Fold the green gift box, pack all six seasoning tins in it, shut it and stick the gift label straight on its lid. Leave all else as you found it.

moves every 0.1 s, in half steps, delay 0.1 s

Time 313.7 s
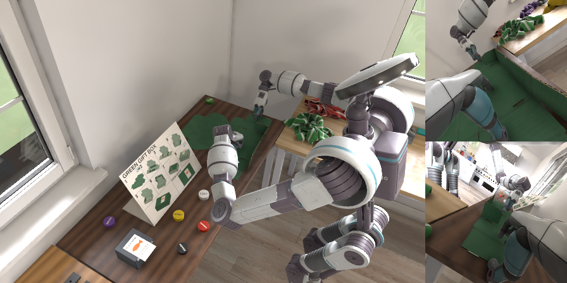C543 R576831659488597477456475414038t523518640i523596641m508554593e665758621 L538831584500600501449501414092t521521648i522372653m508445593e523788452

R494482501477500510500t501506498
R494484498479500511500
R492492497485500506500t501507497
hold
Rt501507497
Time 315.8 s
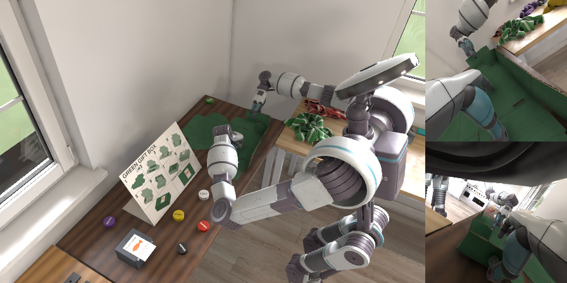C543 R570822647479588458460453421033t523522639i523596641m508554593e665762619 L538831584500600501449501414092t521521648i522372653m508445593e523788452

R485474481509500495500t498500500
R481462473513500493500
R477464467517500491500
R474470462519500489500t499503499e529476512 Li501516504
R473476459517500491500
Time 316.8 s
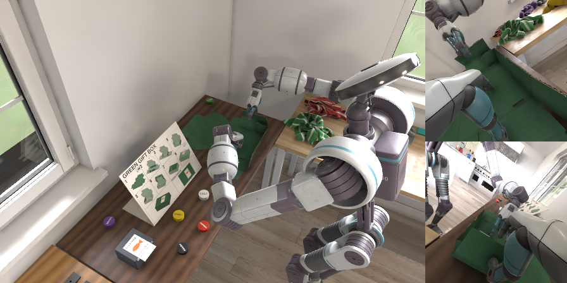C543 R562807629491598482455480413037t523519639i523596641m508556594e676755623 L538831584500600501449501414092t520521648i521371653m508445593e523788452

R491516498 Lt500499500
R502516524490500503500m500497498
R508514549486500505500e492500501 Lt501498500i503517504
R509514567481500508500t498504499
R506516578473500512500
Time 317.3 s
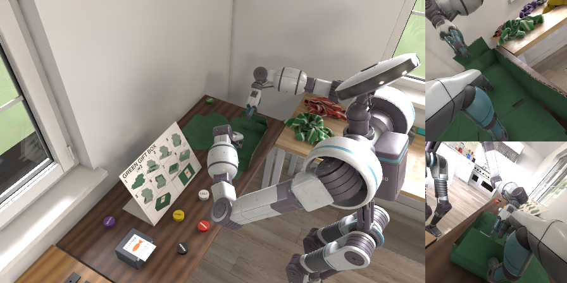C543 R562807632489597479456476413034t522521639i523596641m508554592e674755623 L538831584500600501449501414092t520520648i521371653m508445593e523788452

R500520581470500512500
R496526580473500512500t500501500m500500501 Lt499501500
R487532576484500508500t501498501m500501501 Lt499501501
R476538570t502497501 Lt500499501
R463534557511500493500 Lt500498501
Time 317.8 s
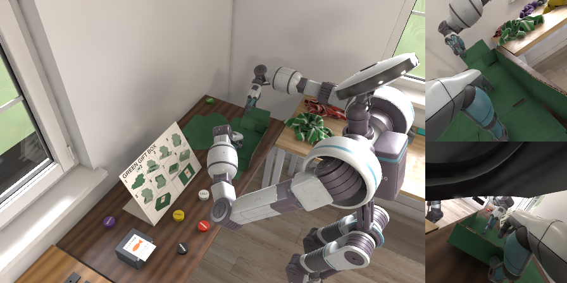C543 R561812650479589460460455421033t522522639i523596641m508553593e652757621 L538831584500600501449501414092t521521648i522371653m508445593e523788452

R454532543524500486500
R450530535533500483500
R448534528533500483500 Lt499499500
R455544509524500488500t500499500e464488495
R464556487513500493500e480506490 Lt499500500
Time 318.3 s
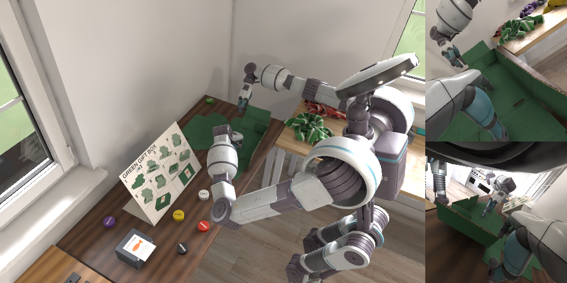C543 R550819659489597478456475414034t523521639i523596641m508554593e638751620 L538831584500600501449501414092t521520648i522371653m508445593e523788452

R480558487e484516488 Lt499502500
R492552497e481516488 Li501517504
R498540506e485510491 Lt499500500
R496532505 Lt499498500
R498520506
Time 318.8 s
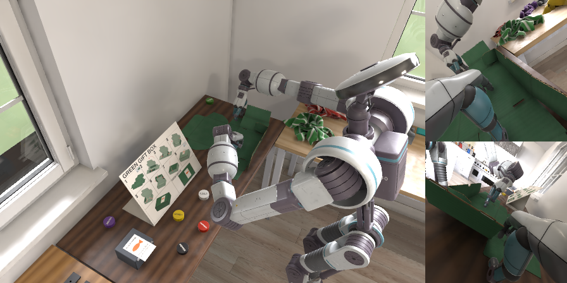C543 R546830657492598484455482412035t523520639i523596641m508554593e632753616 L538831584500600501449501414093t520522648i522372653m508445593e523788452

Lt500498501
R498510503 Lt500500501
Rt500500501
Lt500499500
Lt500497500
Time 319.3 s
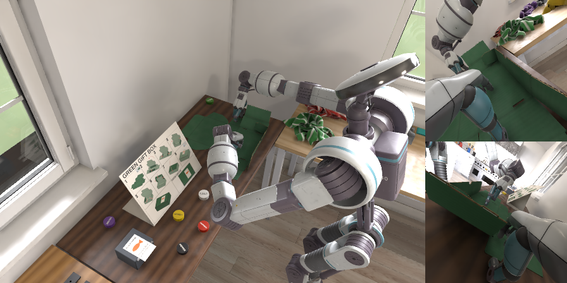C543 R546832657492598484455482412035t523520639i523596641m508554593e631754616 L538831584500600501449501414093t520522648i522371653m508445593e523788452

hold
Lt500499501
Lt500501500
Rt500499501
Lt500499500
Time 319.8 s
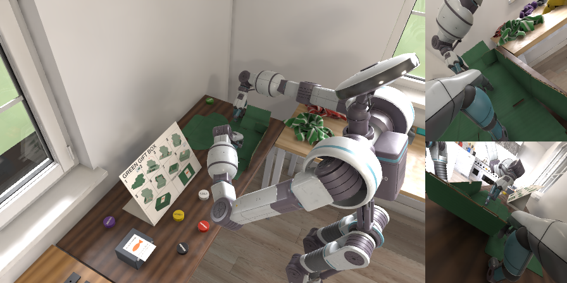C543 R546832657492598485455483412035t523520640i523596641m508554593e631754616 L538831584500600501449501414093t521521648i521371653m508445593e523788452

Lt499500500
R498510503 Lt499500500
Lt500501500
hold
Lt501500500
Rt500499500 Lt500499500
R496510502
R494510498 Lt501500500
R492510494 Lt500501500i502516504
R490510490
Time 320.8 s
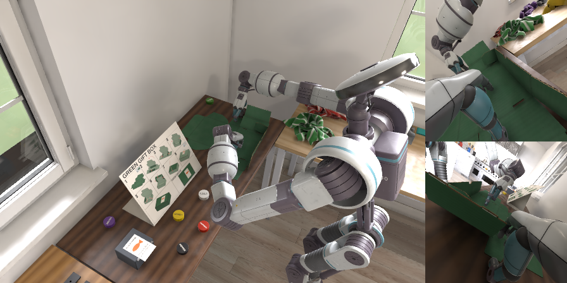C543 R546832657492598485455483412035t523519640i523596641m508554593e631754616 L538831584500600501449501414093t521521648i521371653m508445593e523788452

R490510490
R492510491 Lt500499500
hold
Rt501501500
Lt500501500
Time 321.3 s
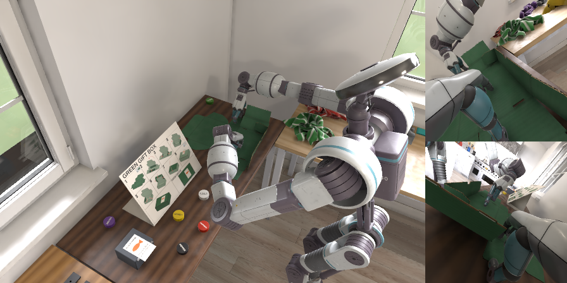C543 R544832654492599485455483412037t522518640i523596641m508554593e634755616 L538831584500600501449501414093t521521648i522371653m508445593e523788452

Rt501502500
Lt500501500
Rt501502500 Lt500499500
R492510497 Lt500499500
R491508493
Rt501503499
hold
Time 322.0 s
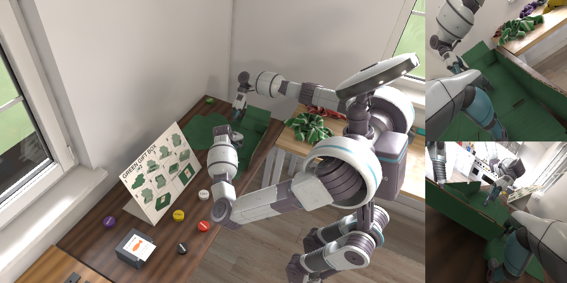C543 R544831654492599485455483412037t523518641i523596641m508554593e634755616 L538831584500600501449501414093t521521648i522372653m508445593e523788452

hold
Rt501505498
Li502516504
R494508495t501506498
R494504498
R494496498
R492490497t501506497 Li502516504
R492484494496498502500
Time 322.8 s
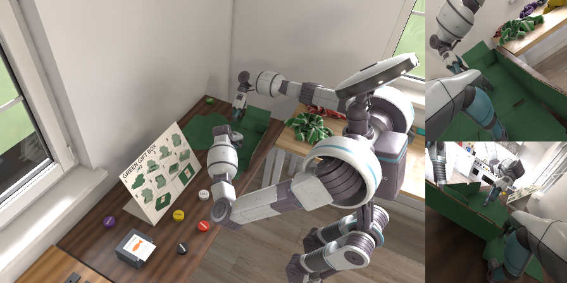C543 R544830654492599485455483412036t523519641i523596641m508554593e635755617 L538831584500600501449501414093t521521648i522372653m508445593e523788452

R492482494
R492492494494500501500t501506497
hold
hold
hold
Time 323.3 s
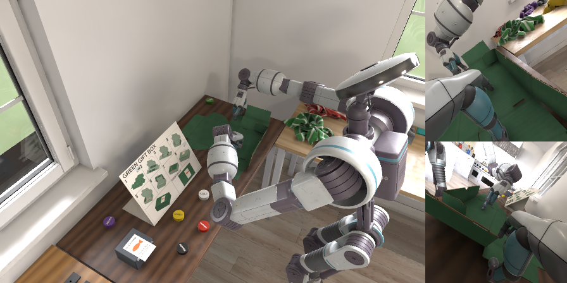C543 R544826654491598483455481413035t523520639i523596641m508554593e636754618 L538831584500600501449501414093t521521648i522372653m508445593e523788452

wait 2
R488490486
R483474477
R477470464504500498500 Lt499500500
R473476456509500495500t500506499e531496512
R471486452510498493500e524494508
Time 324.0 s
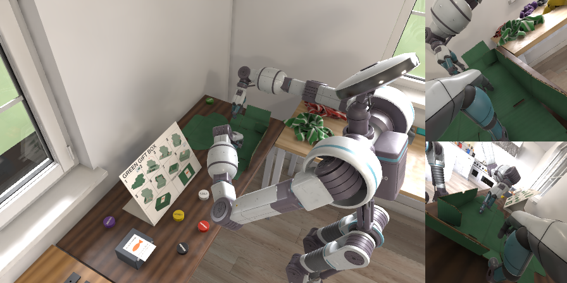C543 R543820651492599486455484412035t524520639i523596641m508554593e641754619 L538831584500600501449501414093t521522648i522372653m508445593e523788452

R471492452511500493500e515498507
R471500452506500495500t499502501e509506502
R470508454e500510497
R472518458494500501500t500499502
R474522462489500504500
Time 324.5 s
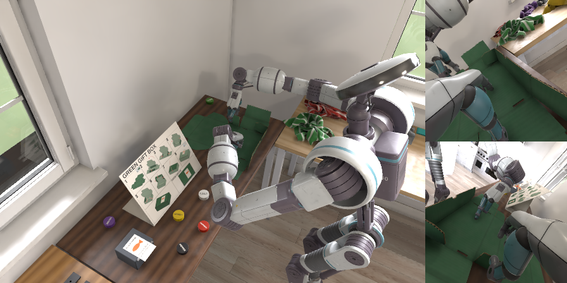C543 R536815638497600496455495411031t523524638i523596641m508554593e645753621 L538831584500600501449501414093t520521648i522371653m508445593e523788452

R477530467485500506500t500498501
R480538470484500508500t499498501
R482546474488500506500t498498501 Lt500501500
R483548477 Lt501500500
R487546485497500500500t498499500 Li501516504
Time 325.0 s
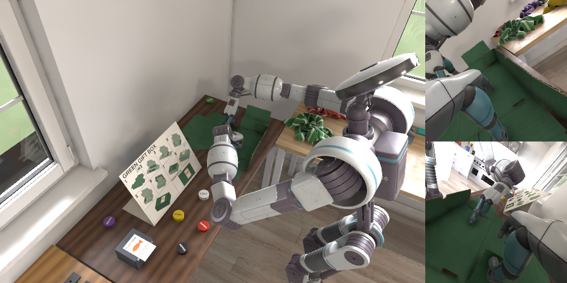C543 R531822627493599485455483412034t522521640i523596641m508554593e642760617 L538831584500600501449501414093t520521648i522371653m508445593e523788452

R491540493
R494526498 Lt500501500
R498512503 Lt499500500
R501492511
R504474518
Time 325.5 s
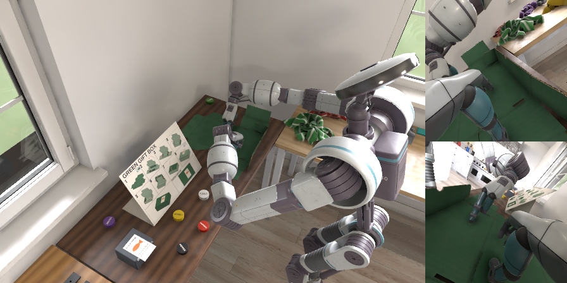C543 R529828624492598484455483412035t520520640i523596641m508554593e641762615 L538831584500600501449501414093t521522648i521371653m508445593e523788452

R508460529503500500500e515474519
R513460535504502498500t501500500e517470521
R516462545506506495500t502500500e518470519
R517466546508508493500e521474519
R515458539508514493500e531474522
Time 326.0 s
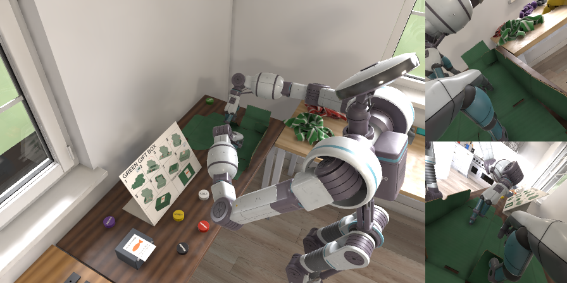C543 R533818631493599488453487413035t521520640i523596641m508554593e644757619 L538831584500600501449501414093t520521648i521372653m508445593e523788452

R514448528506518495500t501500500e541474522 Li502516504
R510450520505518496500
R507464513502514497500
R501484508501508498500
Lt501500500
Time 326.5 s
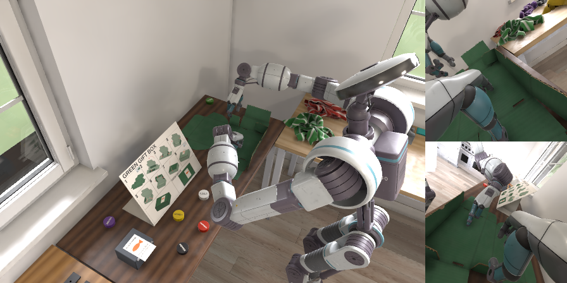C543 R537804638496600495441494420035t523520640i523596641m508554593e654750624 L538831584500600501449501414093t520521648i521371653m508445593e523788452

hold
hold
hold
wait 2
R497508508
hold
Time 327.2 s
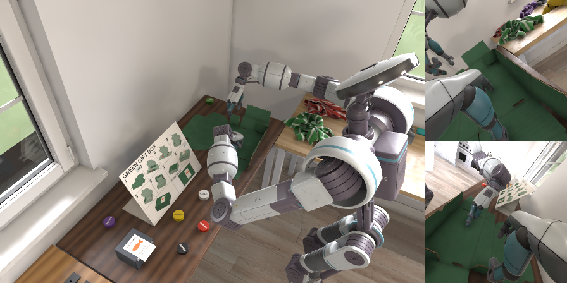C543 R537803638496600495440494420035t523520640i523596641m508554593e654750624 L538831584500600501449501414093t521521648i522371653m508445593e523788452

hold
Lt499500500
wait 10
Lt500501500
hold
Lt501500500
hold
hold
hold
hold
hold
hold
hold
Lt499500500
hold
hold
hold
hold
hold
hold
Lt501500500
hold
hold
hold
hold
hold
hold
Lt499500500
hold
hold
hold
hold
hold
hold
Lt501500500
hold
hold
hold
hold
hold
hold
hold
hold
Lt499500500
hold
hold
hold
hold
hold
hold
hold
Rt501496503i500505505m500501506 Lt500499500
Rt501486510i502516512m499507528
Rt498476513i503526512m498534553 Lt501500500
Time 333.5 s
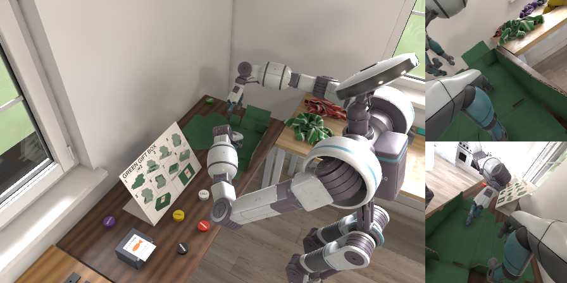C543 R537804638496600495440494420044t524515644i523604648m509554603e654750624 L538831584500600501449501414093t520521648i522371653m508445593e523788452

Rt498474508i505521507m497561553
Rt498481501i506515500m498567530
Rt500492499m501537509
Rt500496499m501520499
hold
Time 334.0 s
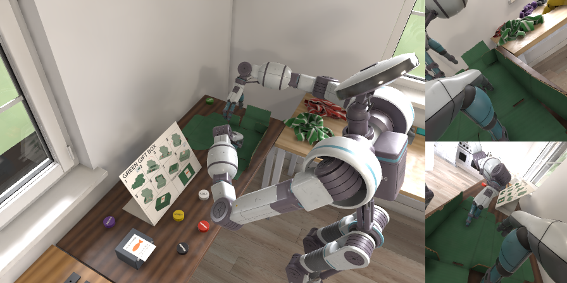C543 R537804638496600495440494420119t522488652i530629653m506625656e654750624 L538831584500600501449501414093t521522648i522371653m508445593e523788452

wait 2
Lt499500500
Rt500508501i500494501m500497500 L499542494
Rt500510501i500490501m500494500 L500520497
Rt500509501m500491500 L500494500
Rt500507500i500494500m500490500 L500468500t501494503i503516504
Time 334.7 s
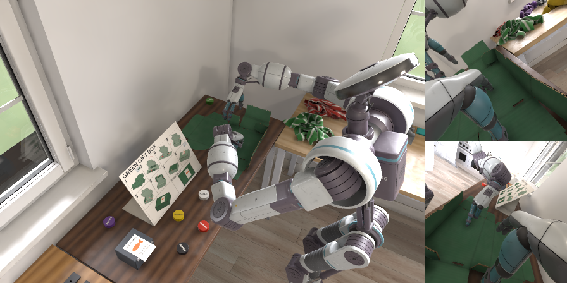C543 R537804639496600495440494420108t522495653i530621655m506626654e654750624 L538831584499600499449499414092t520521648i521373653m508445593e522787454

R503502492500502500500t500504500i500498500m499500500 L504444498t501493504
R516504469503506500500t500512501i500492501m500498500 L515422491i499493499
R528510448506510502500t499501500i500498500m500497500 L530420478496500502500i498486497
R537512433508514503500m500495500 L552442465501498498500i498487496
R541516423508516503500m500496500e587502502 L573466455502496497500i499492497
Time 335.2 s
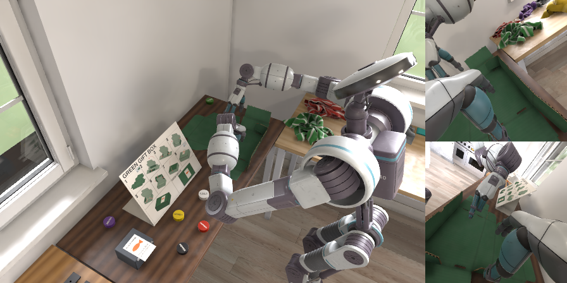C543 R539804633496600498437496423092t522505654i530614655m506620654e661751624 L541815582496600493450492414082t521514652i523378655m508445593e518782456

R539522424508516503500 L583488448504496495500
R533532434505514504500t500499500 L585498449505496496500
R523554457502508501500 L583508448506494495500
R512566481500504500500 L573516458
R504570495 L545540474502498497500
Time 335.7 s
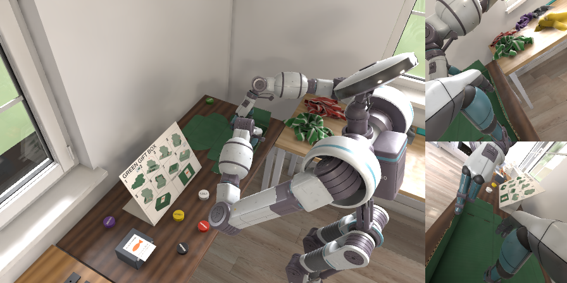C543 R548811616493600505428499431095t521501653i530616654m506616654e679753624 L562810569498600499454498411084t521514652i522375654m508445593e522789444

R501568498 L519558489
R500562500 L502564497500500497500
R501550498 L496550502
R500526500 L497528500
hold
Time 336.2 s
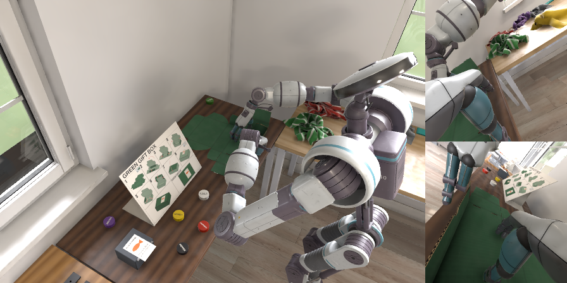C543 R548827616494600505427499432095t521500653i530616654m506616654e679759621 L568822566500600500454500411084t521514652i522375654m508445593e527794438

hold
hold
hold
hold
R502502497
R504500495e505492504
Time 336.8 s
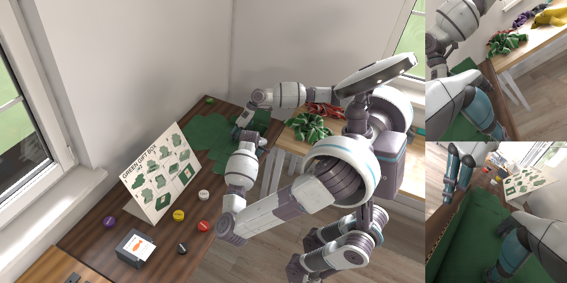C543 R548828616494600505427499432095t521500653i530616654m506616654e679759620 L567823566500600500454500411084t521514652i522375654m508445593e527794438

hold
R501498498
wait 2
R500502500
hold
R500504500
R500510500
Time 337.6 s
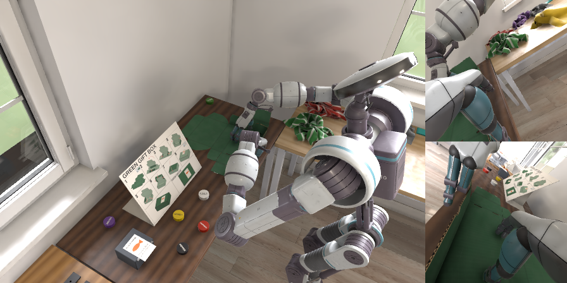C543 R549827615494600505427499432095t521500653i530616654m506616654e679758621 L567823566500600500454500411084t521514652i522375654m508445593e527794438

R500514500
R500516500
R500518500
R500522500
R500528503
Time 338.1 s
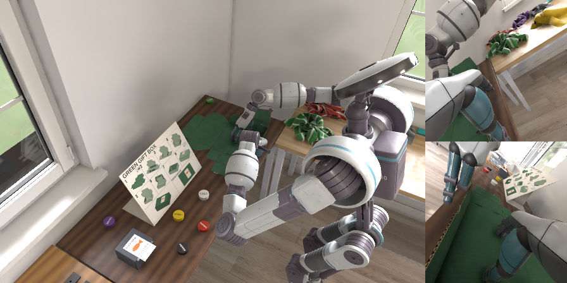C543 R549829615493600504427498432095t521500653i530615654m506616654e679759620 L568823566500600500454500411084t521514652i522375654m508445593e527794438

R500530503i499501500
hold
L498502503
Rt501501501
Rt501502501
hold
R500534503
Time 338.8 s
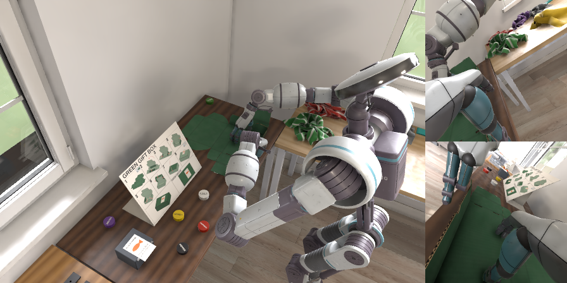C543 R548829615493600504427498431096t521499653i530615654m506616654e678760620 L568823565500600500454500411084t521514652i522375654m508445593e527794437

Rt501502500
Ri499502500
R500532503
hold
Ri499503501
Rt501503501
hold
L494500505
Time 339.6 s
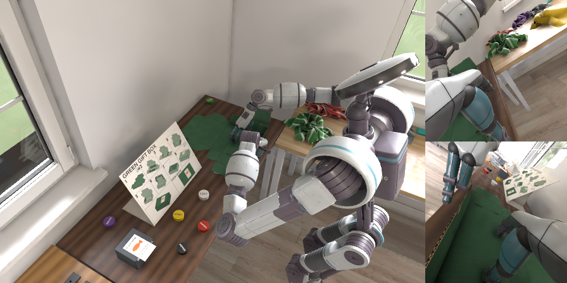C543 R549829615493600504427498431095t521500653i530615656m506616654e678760620 L568823565500600500454500411084t521514652i522375654m508445593e527794438

Rt500504500m500499500 L476498512500502500500
Rt500508501i499500500m500497500 L458496518498506499500
Rt500513501i500496500m500496500 L455496519498516499500
Rt501514501i500495500m500496500 L462498516500526500500
Rt500513501m500498500 L472500516500532500500t500499500
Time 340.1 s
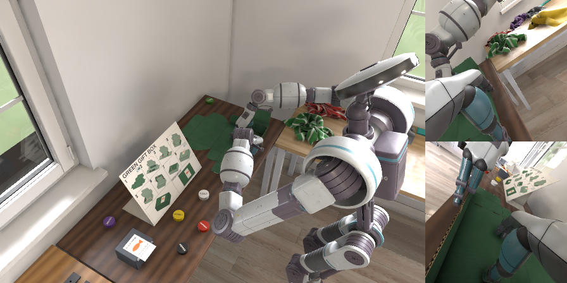C543 R549829615493600504427498431093t521501654i530615655m506612654e678760620 L560822568500600500444500417084t521514652i522375654m508445593e523790441

Rt500510500i499496500m500501500 L478500518498536499500
Rt500507500i499498500 L483500525498536499500
Rt500505500m500502500 L486500532500536500500
Rt500504501m500502500 L494502541500532500500
Rt500503501i499499500 L499502550498526499500
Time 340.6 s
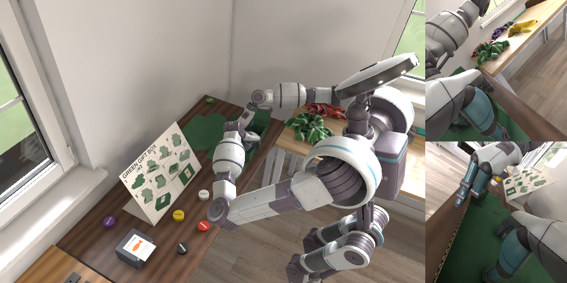C543 R548829615493600504427498431094t521500653i530615655m506613654e678760620 L557821575500600501421500439083t522514652i522375654m508445593e519784453

Ri499500500 L508502555498518499500
Rt500503500m500501500 L517502553t498500500
Rt500502500 L524502551499496502500
Ri500501500 L528504549499488502500
L530504546500480500500t499499500
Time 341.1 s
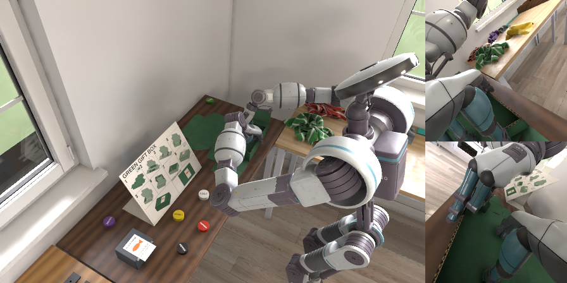C543 R548829615493600504427498431095t521500653i530614655m506615654e678760620 L562821588500600499418499442084t521515651i522375654m508445593e523783468

L534504541501472498500e517510513
Ri499501500 L532504530503468500500t500498500e516514502
Rm500501500 L528504522502468501500t500498500i500494498
R502534501 L517504513500480500500t500497500i499493498
L502502507501496498500t501496501i500493498
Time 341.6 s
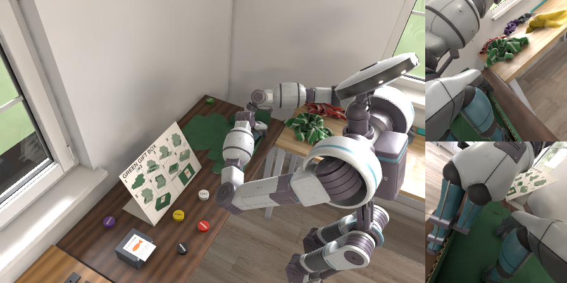C543 R548829615493600504427498431095t521500653i530615655m506615654e678760620 L570821595500600499435500424083t521513651i522374654m508445593e527786470

L482502494500514500500t501494501
L465504480500528500500i500498499
L455498470500532500500t501497501i499500500
Rt500501500 L454492462500528500500t501500501i499500500
L458474463498520499500t501502501
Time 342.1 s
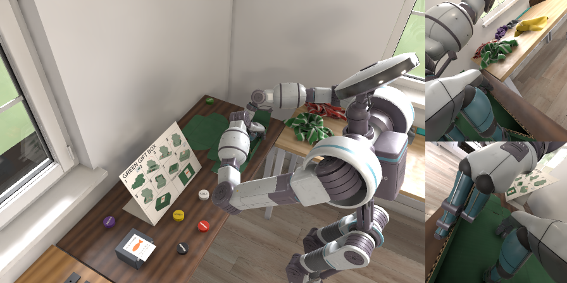C543 R548829615493600504427498431095t521500653i530615654m506615654e678760620 L563820588499600501420500440080t521508653i522369652m508445593e522782467

L463458463498510499500t500494502i500502501
L458450463501498496500t500490501i500506502
L449454458503488492500t500488500i500509502
L435478450507478491500t500492499i500510501
L424500444509470489500t500493499i500510500
